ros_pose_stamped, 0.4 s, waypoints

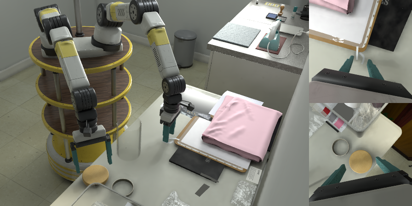R 858 -41 71, 27 4 -96, 14 -99 0, 110. L 723 301 34, 0 0 -100, 73 -68 0, 50. Camera 1681 -92 939, -77 26 -58, 28 96 6
right_pose: {position: {x: 0.8585, y: -0.0406, z: 0.0710}, orientation: {x: -0.988, y: -0.070, z: -0.138, w: 0.011}}
right_gripper: {position: 0.1100}
left_pose: {position: {x: 0.7228, y: 0.3012, z: 0.0342}, orientation: {x: -0.916, y: -0.401, z: -0.003, w: 0.001}}
left_gripper: {position: 0.0499}

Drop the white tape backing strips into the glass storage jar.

right_pose: {position: {x: 0.8585, y: -0.0405, z: 0.0711}, orientation: {x: -0.988, y: -0.070, z: -0.138, w: 0.011}}
left_pose: {position: {x: 0.7237, y: 0.3017, z: 0.0111}, orientation: {x: -0.916, y: -0.400, z: -0.003, w: 0.000}}
